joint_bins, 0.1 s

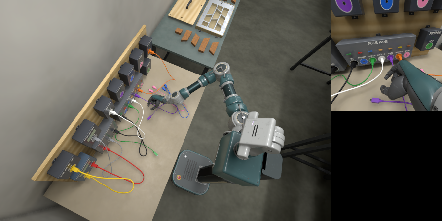R joints 81 65 -110 111 -164 36 -47, 577 -197 111, 31 54 -78, 87 -49 1, 9, tips 15 30 124, 15 64 125, 6 44 75, -10 40 66, -22 39 60. Torso joints 776. Base. Camera 378 265 1211, 7 -40 -91, -93 -37 9

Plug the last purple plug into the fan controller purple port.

112 129 140 123 127 115 115 23 128 128 128 128 128 128 128 128 128 128 128 128 128 128 128 129 128 128 128
